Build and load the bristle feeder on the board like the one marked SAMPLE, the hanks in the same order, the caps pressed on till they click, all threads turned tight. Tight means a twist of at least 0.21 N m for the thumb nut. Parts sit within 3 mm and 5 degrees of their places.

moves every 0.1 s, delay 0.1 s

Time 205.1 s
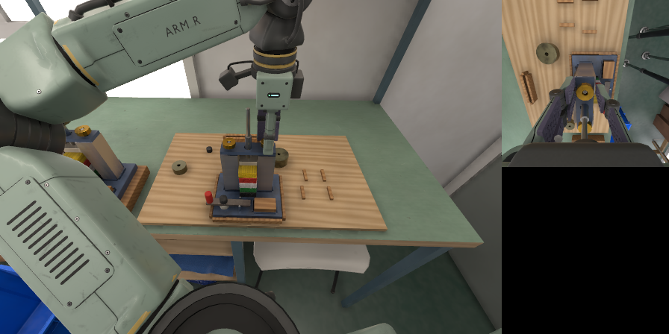C546 R510568331500600501518501402033e433534291 E483547

R500500500500463500500
Re500502501
R500500500500516500500
R500500500500542500500
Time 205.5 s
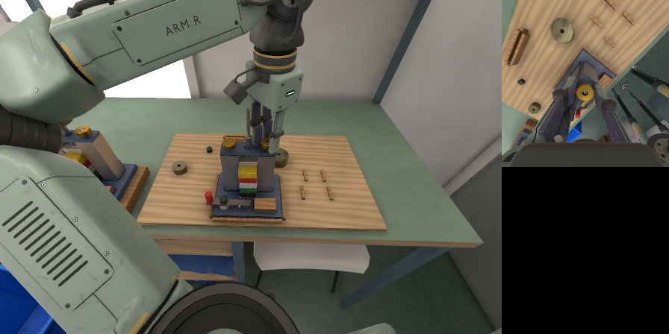C546 R510568331500600501556501417026e433535293 E483547

R500500499500554500500e501527522
R500500499500555500500e501508507
R500500500500556501500e500499500
R500500500500555501500e501500501
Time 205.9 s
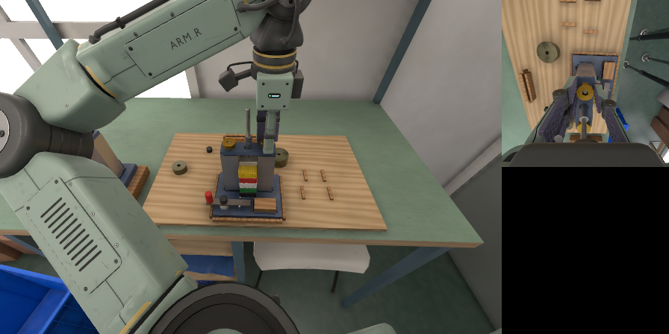C546 R510568331500600501481501402026e433542298 E483547

R500500500500556501500e501503503
R500500500500552500510e500499499
R500500500500536500507e500498498
hold
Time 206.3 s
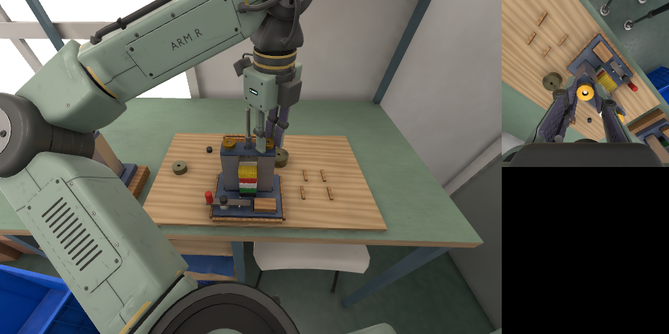C546 R510568331500600501417501444030e433542298 E483547

R500500500500484500500
R500499500500459500500e499476481
R500499499500448500500
R500500500500444499500e501482486
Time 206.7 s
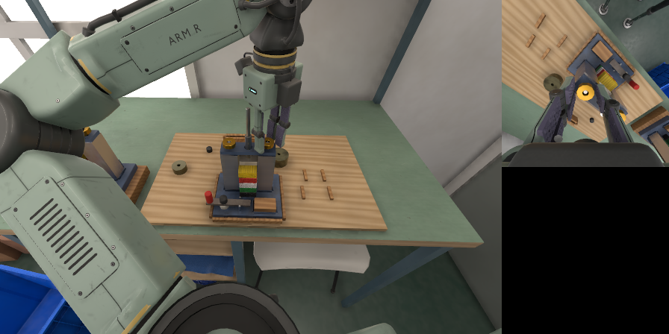C546 R510568331500600501440501420033e433534292 E483547

R500501500500445499500e500497497
R500500501500444499500e500504503
R501499500500444499500e500503503
R500500500500447500490e500497498
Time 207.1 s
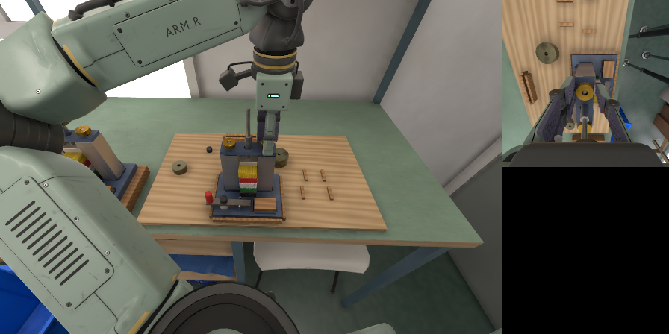C546 R510568331500600501518501402033e433533291 E483547

R500501500500463500500e500498498
R500500500
R500500500500516500500
R500500500500542500500
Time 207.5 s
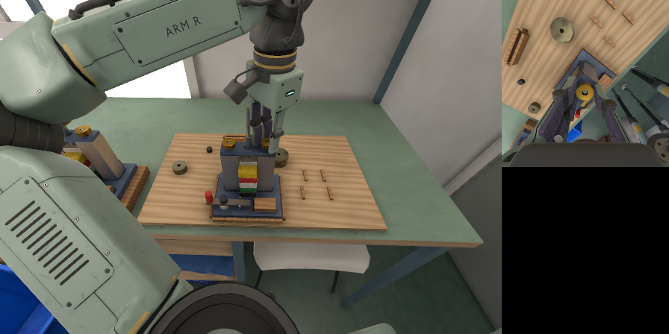C546 R510568331500600501556501417026e433535292 E483547

R500500500500554500500e502527523
R500500500500555500500e501512510
R500500500500555500500e501504504
R500500500500556501500e501502502
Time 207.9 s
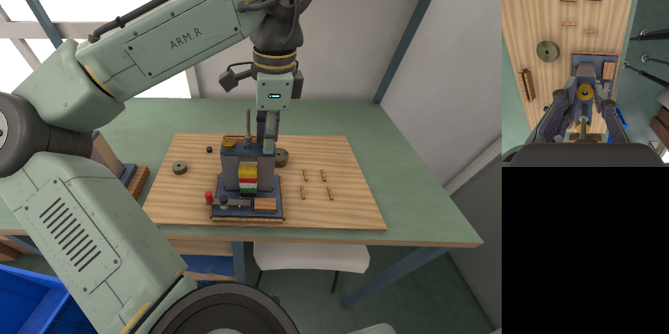C546 R510568331500600501481501402026e433542298 E483547

R500500500500556501500e501499500
R500500500500553500500e500494495
R500500500500532500500e500493495
hold
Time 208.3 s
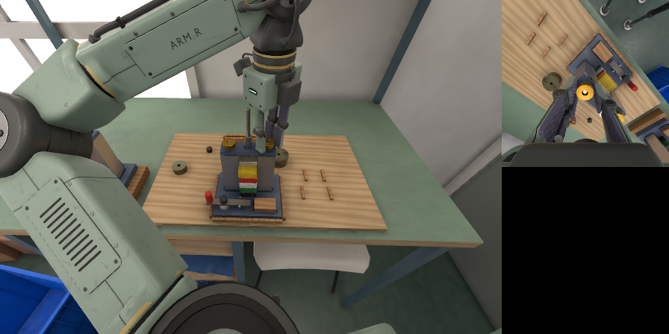C546 R510568331500600501418501443026e433541297 E483547

R500500500500502500500
hold
hold
R500499500500504500507
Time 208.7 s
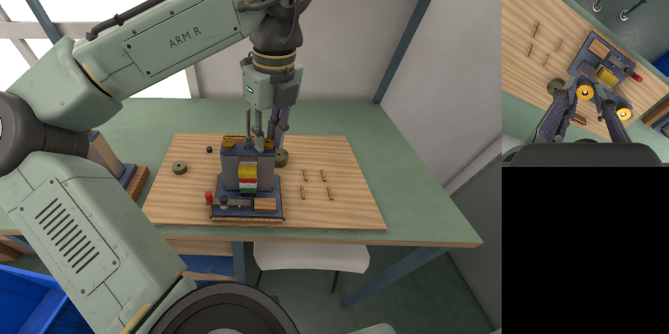C546 R510568331500600501415500447026e433541297 E483547

hold
R500500500500483500500e500490492
R500500500500458500500
R501500499500446499500e500478482
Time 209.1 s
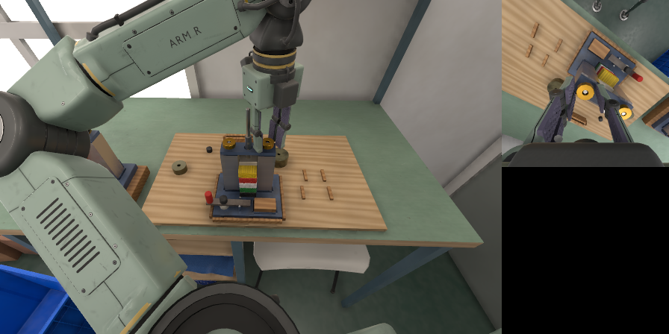C546 R510568331500600501425500434033e433537294 E483547

R501500500500444499500e500486489
R500500500500445499500e500493494
R500500500500444500500e500499499
R500500500500444500500e500503503
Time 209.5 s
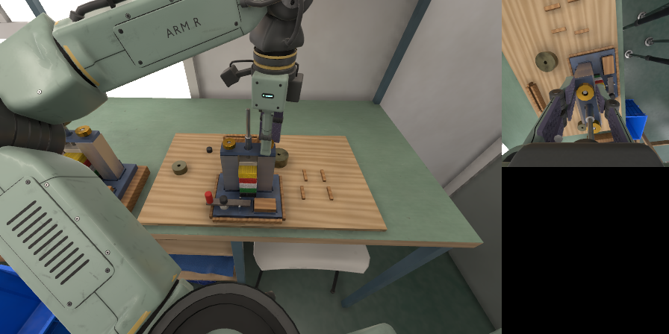C546 R510568331500600501498501400033e433533291 E483547

R500500501500448499490e500501501
R500500501500464499500
hold
R500500499500515500500
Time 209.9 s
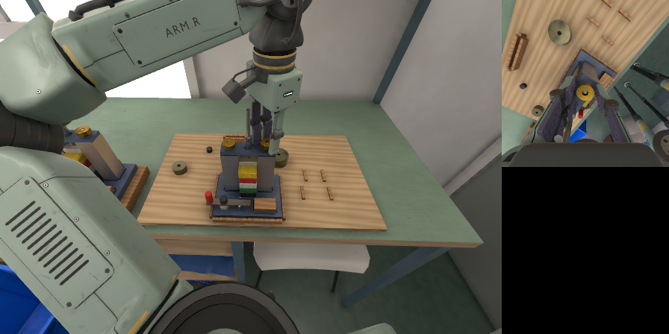C546 R510568331500600501558501418027e433532290 E483547

R500500500500542501500
R500500500500554501500e501531526
R500500500500557500500e501518514
R500500500500555500500e500502501
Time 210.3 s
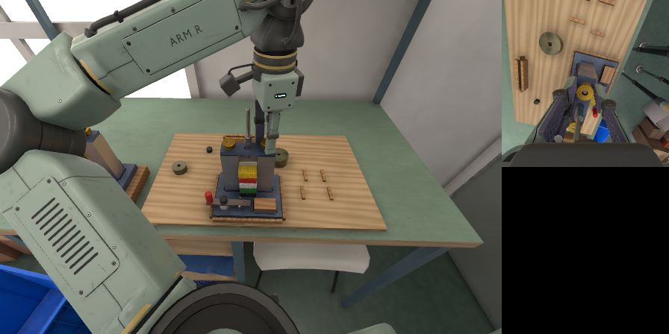C546 R510569331500600501501501400026e433542298 E483547

R500500500500555500500e500498498
R500500500500555500500e500501501
R500500500500552501510e499502501
R500500500500537501507
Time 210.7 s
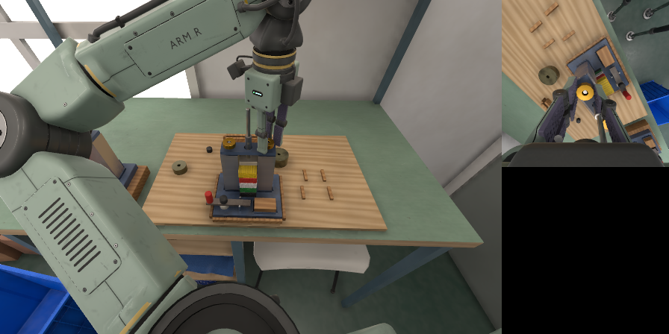C546 R510569331500600501428501431026e433542298 E483547

R500500500500516500500e501502502
R500500500500485499500
R500500499500459500500e498476480
R500499500500447500500
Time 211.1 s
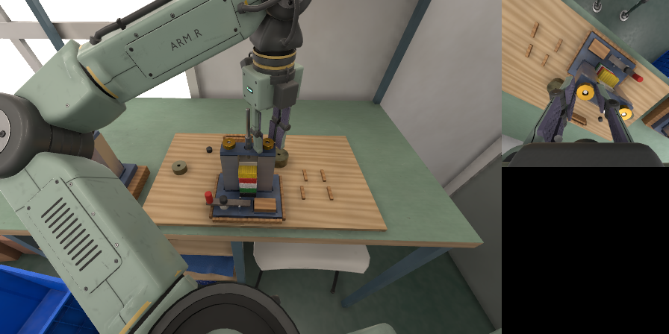C546 R510569331500600501425501434033e433538295 E483547

R501499500500445499500e501481485
R500500500500443499500e500495496
R500501500500445500500e500501501
R500500501500444500500e501498499
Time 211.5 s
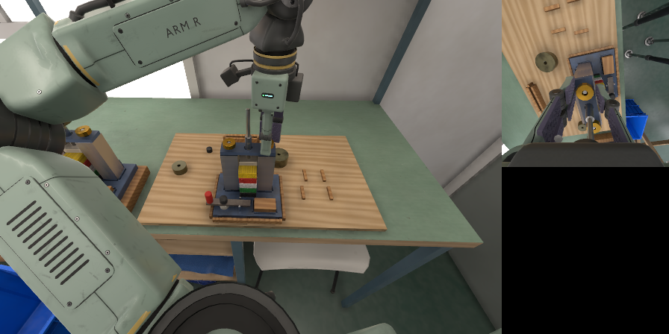C546 R510569331500600501498501400033e433534291 E483547

R500499500500448499490e500497497
R500500500500464499500e500498498
R500501500500484500500e500505504
R500500500500515500500
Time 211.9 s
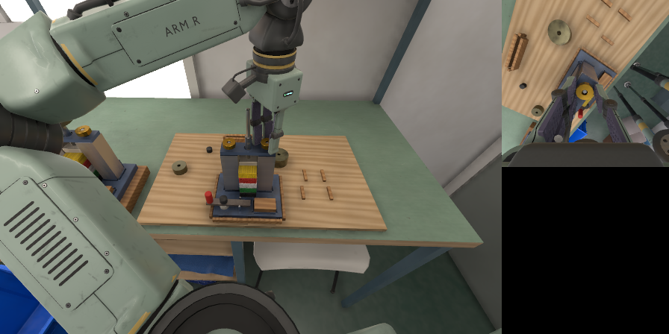C546 R510568331500600501558501418027e433533291 E483547

R500500500500542500500
R500500500500554500500e502523520
R500500500500556500500e501508507
R500500500500555500500e500500500
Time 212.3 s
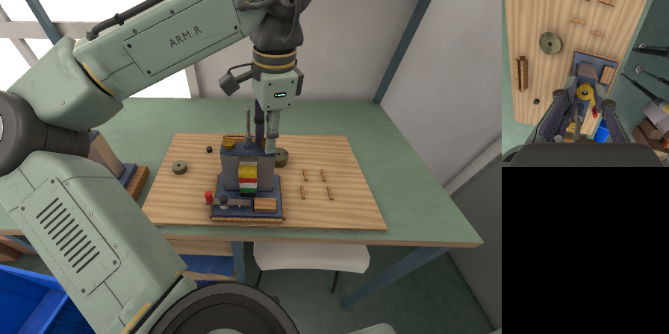C546 R510568331500600501501501400026e433542298 E483547

R500500500500555501500e500501501
R500500500500556501500e501503503
R500500500500553500507e499500499
R500500500500538500500e499499499
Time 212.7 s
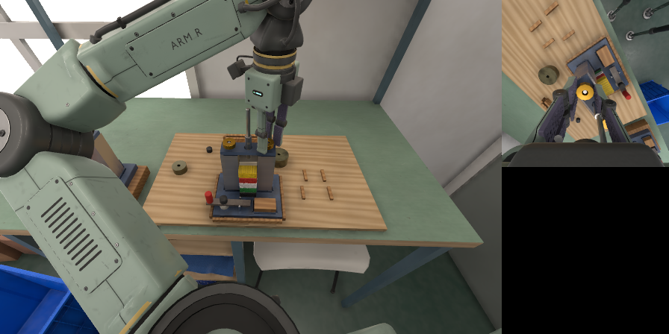C546 R510568331500600501427500431026e433542298 E483547

R500500500500516500500
R500500500500485500500e499490492
R500500500500458500500
R500500499500445500500
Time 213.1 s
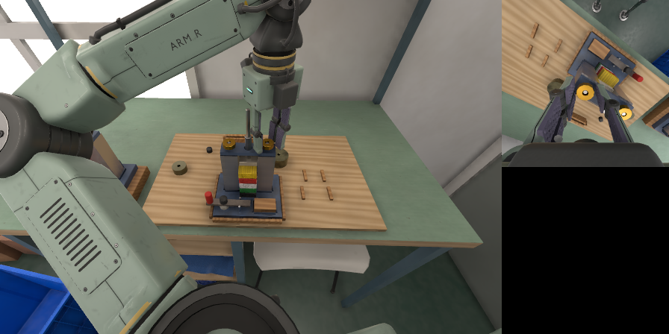C546 R510569331500600501424500435033e433538295 E483547

R501500500500444499500e501482484
R501500500500444499500e500494494
R500500500500445499500e500502502
R500500500500444500500e500502502
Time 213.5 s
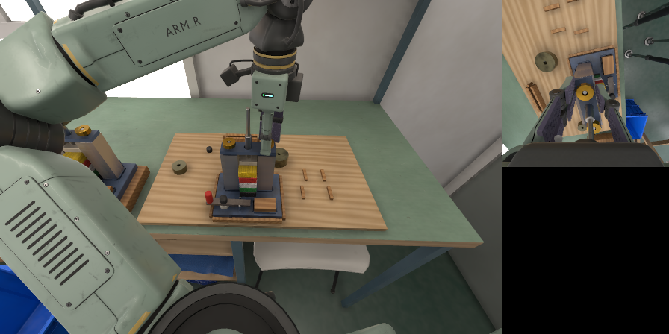C546 R510568331500600501498501400033e433533291 E483547

R500500501500448500490e501497498
R500500501500463500500e500498499
R500500500500484500500
R500500500500516500500
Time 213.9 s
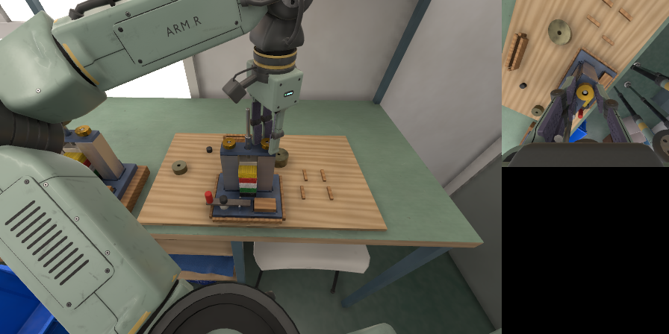C546 R510569331500600501558501418027e433533291 E483547

R500500500500542500500
R500500500500553500500e501528522
R500500500500556500500e501513510
R500500500500555500500e500504503
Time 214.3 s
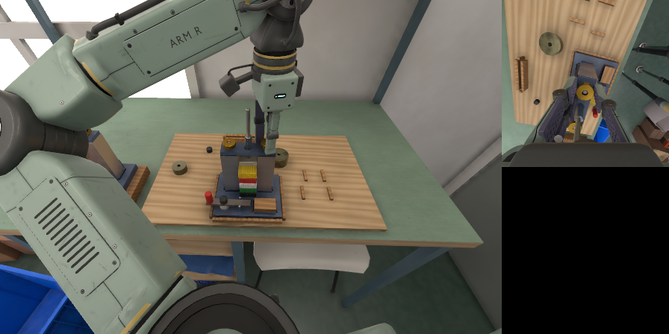C546 R510568331500600501501501400026e433542298 E483547

R500500500500555500500e500499499
R500500500500555501500e500498498
R500500500500553501510e500496497
R500500500500537500507e500498499
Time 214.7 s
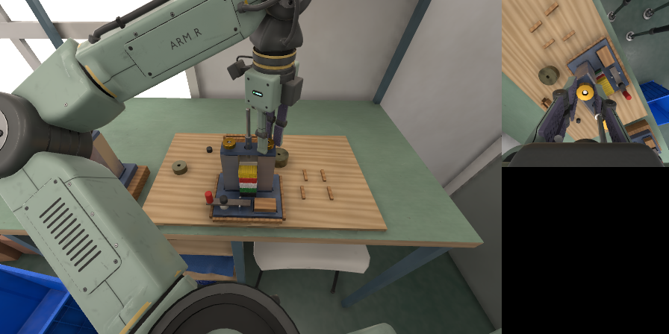C546 R510568331500600501427500431026e433541298 E483547

R500500500500516500500
R500500500500485500500
R500500500500458500500e499476480
R500500500500446500500e500477481
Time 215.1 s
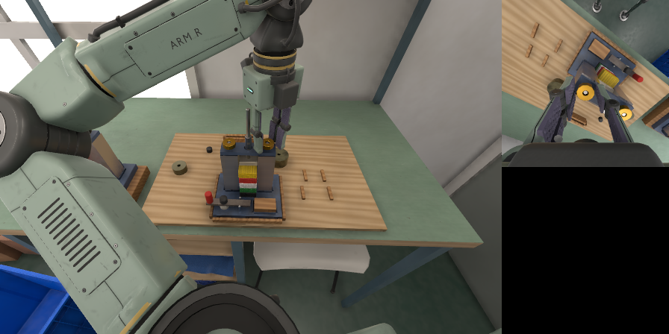C546 R510569331500600501425500434033e433537294 E483547

R500500500500445499500e500488489
R500500500500445499500e500495495
R500500500500444500500e500499499
R501500500500444500500e500503503
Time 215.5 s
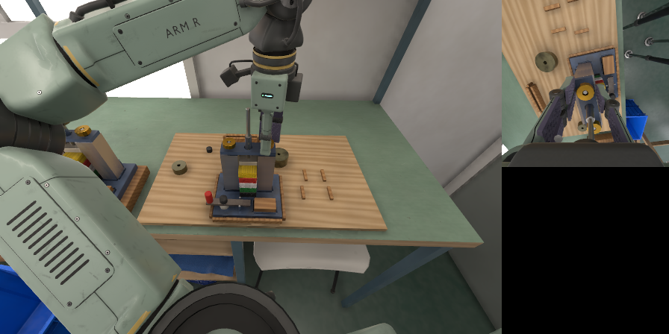C546 R510568331500600501497501400033e433533291 E483547

R500500500500447499490e500501501
R500500500500463500500
R500500500500485500500
R500500500500516500500
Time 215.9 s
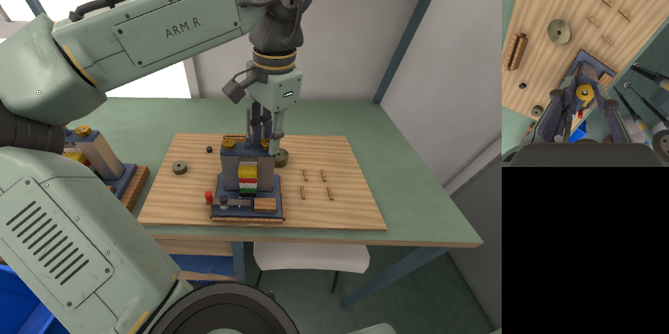C546 R510569331500600501558501418027e433532290 E483547

R500500500500542500500
R500500500500554500500e501531525
R500500500500555500500e501517513
R500500500500556500500e500502502
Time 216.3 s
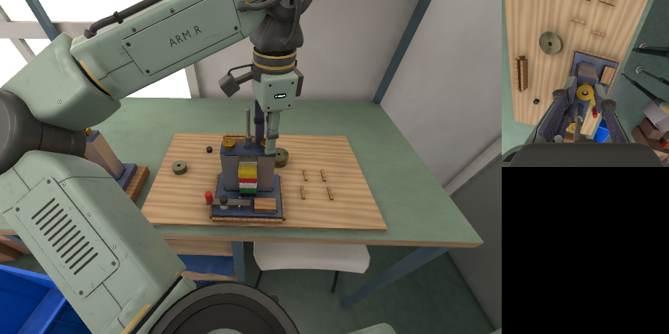C546 R510569331500600501501501400026e433542298 E483547

R500500500500555500500e500497498
R500500500500556501500e500501501
R500500500500552501500e501502502
R500500500500533500500e500501500
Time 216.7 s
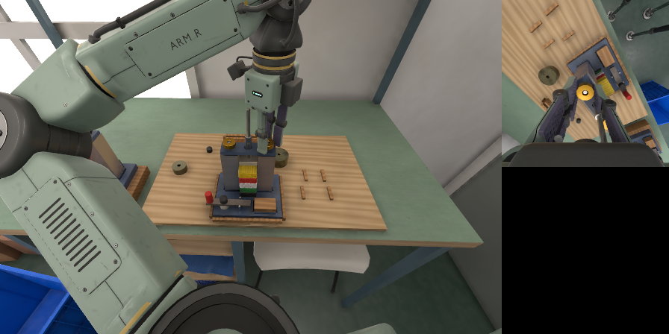C546 R510569331500600501427500431026e433542298 E483547

hold
R500500500500502500500
hold
R500500500500501500507
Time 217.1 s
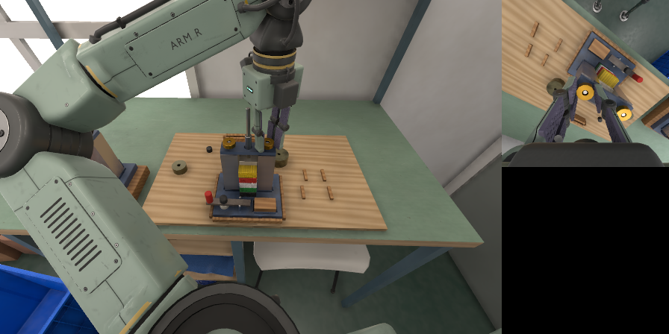C546 R510568331500600501415500447026e433542298 E483547

R500500500500504500500
hold
R500500500500483500500
R501500499500458500500e498476481
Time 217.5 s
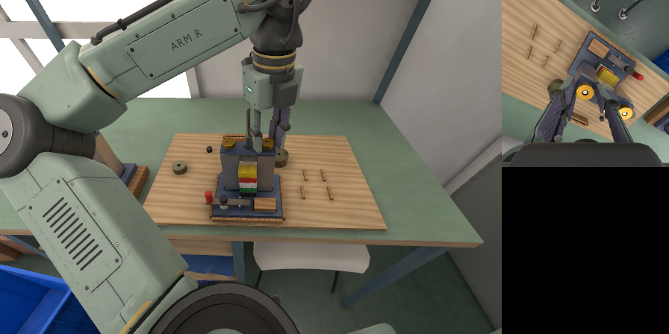C546 R510569331500600501415500447033e433541298 E483547

R500499499500447500500
R500499500500444499500e500481484
R500500501500445499500e500497497
R500500501500444499500e500501501
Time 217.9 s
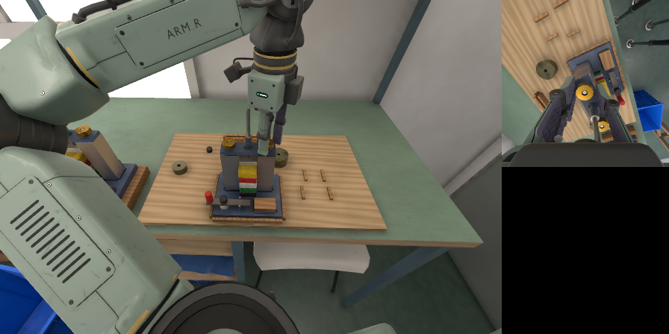C546 R510569331500600501478501403033e433534291 E483547

R500500500500445500500e500498498
R500500499500449500490e500497498
R500500500500463500500
Re500504503
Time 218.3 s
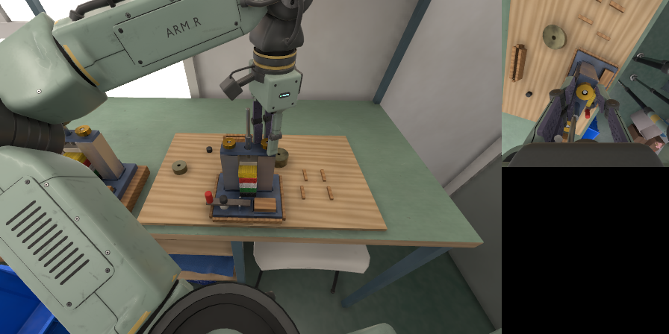C546 R510569331500600501552501415029e433532290 E483547

R500500500500516500500
R500500500500542500500
R500500500500554500500e501524520
R500500500500556500500e501509508
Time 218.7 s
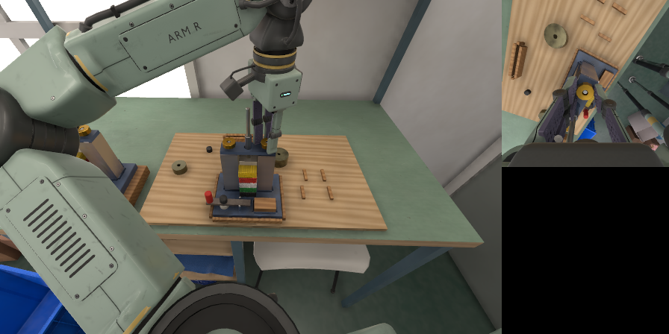C546 R510568331500600501522501403026e433541298 E483547

R500500500500556500500e500501501
R500500500500555500500e500502501
R500500500500556500500e500503502
R500500500500553501510e500498499
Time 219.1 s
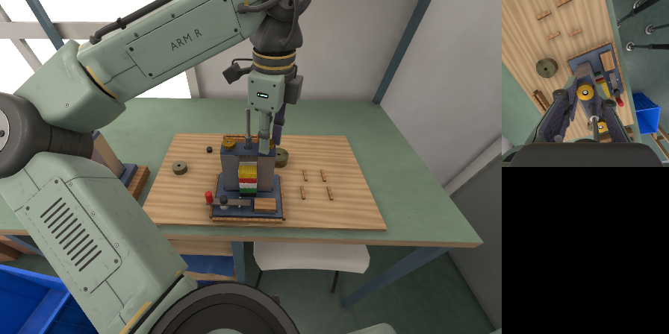C546 R510569331500600501442501418026e433543298 E483547

R500500500500536500507e500498499
R500500499500516500500
R500500500500485500500
R500500500500458500500e499477481
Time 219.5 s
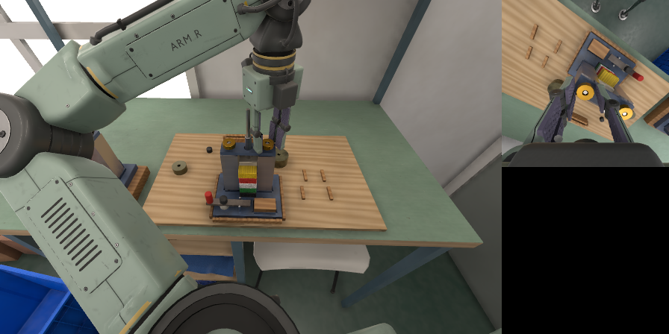C546 R510569331500600501415500447033e433541297 E483547

R500500500500446500500
R500500500500444500500e500483485
R501500500500445499500e500496497
R500500500501444499500e499503502
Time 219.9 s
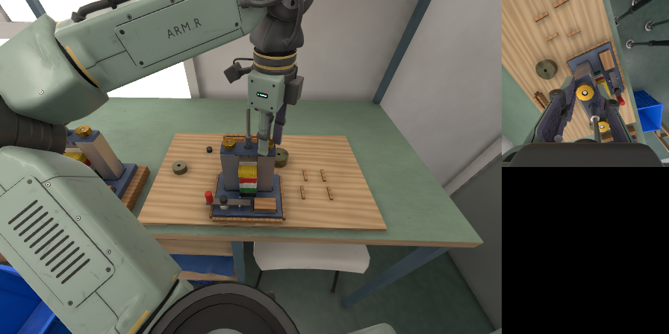C546 R510569331500600500477500403033e433533291 E483547

R500500500501445500500e500503502
R500500500500448500479e501498498
R500500500500464499500e500498498
R500499500500484499500
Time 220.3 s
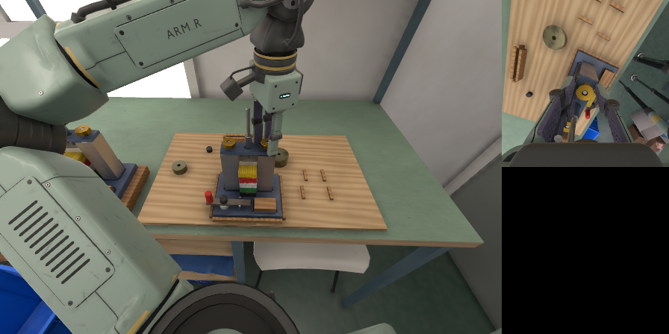C546 R510569331500600501552501415032e433533291 E483547

R500500500500515500500
R501500500500542501500
R500500500500553500500e502527523
R500500500500556500500e501514511
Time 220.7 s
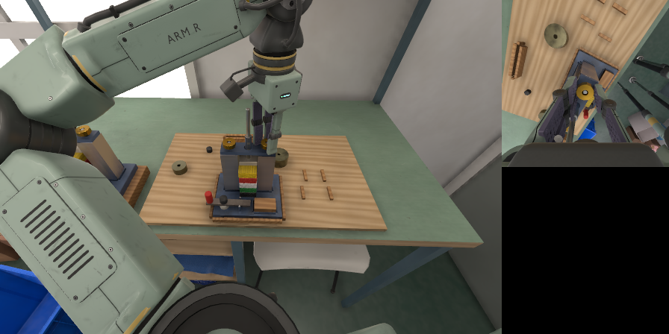C546 R510569331500600501523501403026e433541297 E483547

R500500500500557500500e501505504
R500500500500557501500e501499500
R500500500500555501500e500498499
R500500500500552500510e500496497
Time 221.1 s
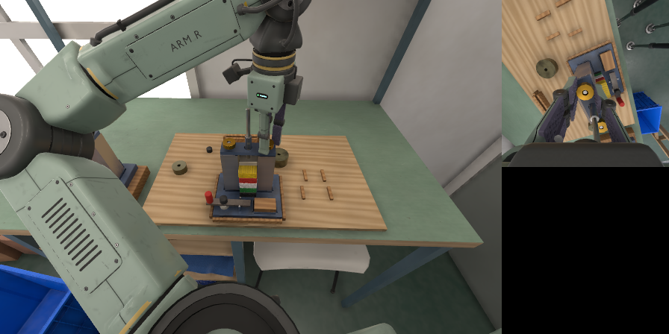C546 R510569331500600501442501418026e433542298 E483547

R500500500500537500508e500498498
hold
R500500500500485500500
R500500500500458500500e500475481
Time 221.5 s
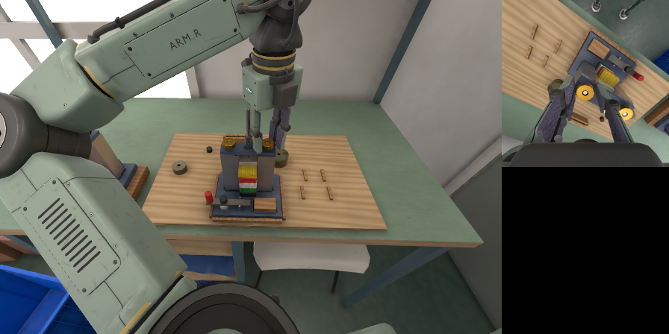C546 R510569331500600501415501447034e432540296 E483547

R500500499500446500500
R500499499500445500500e501486489
R500500500500445499500e500499499
R501500501500444499500e500502502
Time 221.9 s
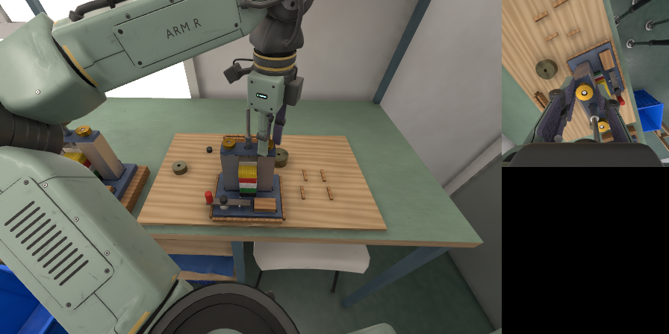C546 R510569331500600501477501403034e433533291 E483547

R500500500500444499500e500500500
R500500500500448500478e500500500
R500500501500463500500
Re500500500
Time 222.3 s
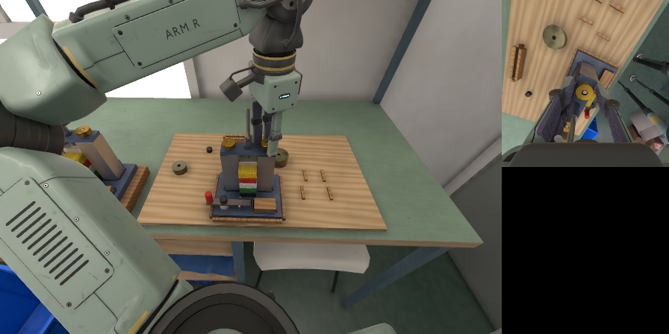C546 R510569331500600501552501415032e433533290 E483547

R500500500500516500500
R500500500500542500500e499525520
R500500500500553500500e500525520
R500500500500555500500e501515512
